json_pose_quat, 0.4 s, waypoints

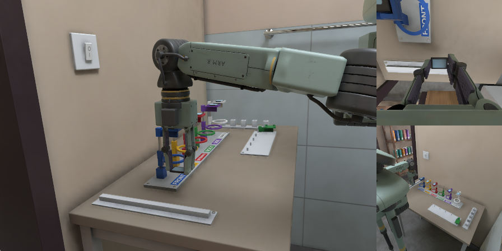R 606 291 93, 1 1 -100, -100 -9 -1, 37. Base. Camera 313 834 324, 42 -88 -22, -90 -42 -5
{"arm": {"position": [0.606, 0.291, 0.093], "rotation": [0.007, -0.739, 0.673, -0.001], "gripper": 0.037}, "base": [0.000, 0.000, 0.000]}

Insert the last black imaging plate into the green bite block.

{"arm": {"position": [0.551, 0.146, 0.093], "rotation": [0.000, -0.743, 0.669, -0.001], "gripper": 0.034}}
